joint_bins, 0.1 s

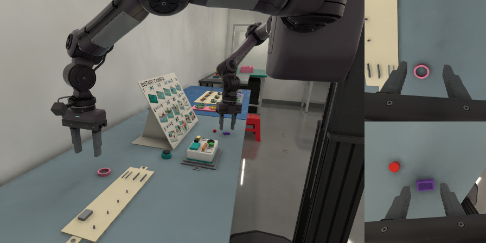R joints 82 72 -126 128 -54 -27 20, 267 -271 38, 0 0 -100, -88 -47 0, 46. L joints 94 29 -124 59 -63 19 33, 604 287 108, 0 0 -100, 100 0 0, 56. Torso joints 748. Base. Camera 178 774 391, 27 -91 -31, -95 -30 3

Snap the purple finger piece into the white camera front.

124 127 131 126 130 127 127 107 129 128 128 129 128 128 128 129 127 128 128 128
